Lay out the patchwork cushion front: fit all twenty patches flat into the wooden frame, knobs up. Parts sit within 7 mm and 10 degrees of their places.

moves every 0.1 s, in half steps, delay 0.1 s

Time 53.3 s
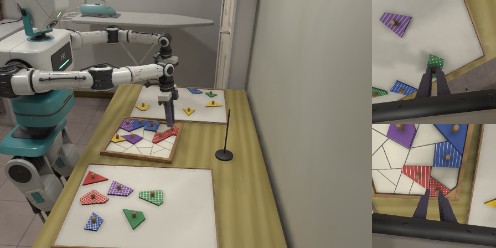C530 R490690575512599497525500597024e428615527 L481690692506599511411500546012e403624697

R450494413501502504500 L504494389500530500500e523496483
R441500400499502504500 L505498372500532500500e529500475
R440500394501502506500 L505500366498534500500
R440500392 L505500366498536500500
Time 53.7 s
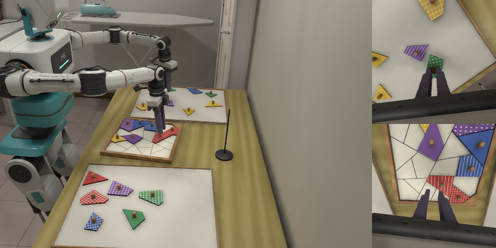C530 R479688556510599498526500597024e427608502 L482688666508599510424500565012e407623693

R438502393501502506500 L503500366498536500500
R438502395 L503500366500536500500
R440502394499500504500 L505500366500536500500e549498436
R440502394499502506500 L505500366498536500500
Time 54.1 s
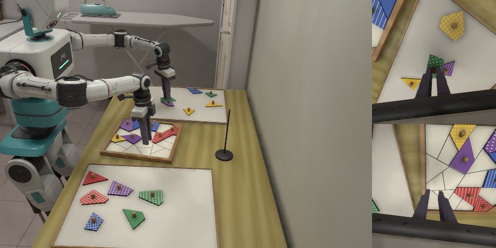C530 R465688533508600499527499596024e418606476 L483688637510599507445500583012e417625683

R440502392 L505498366498536498500
R440502392499502504500 L503500366500536498500
R440500394499500506500e419502430 L503500366500534500500
R440500396e412504435 L506500368498534500500
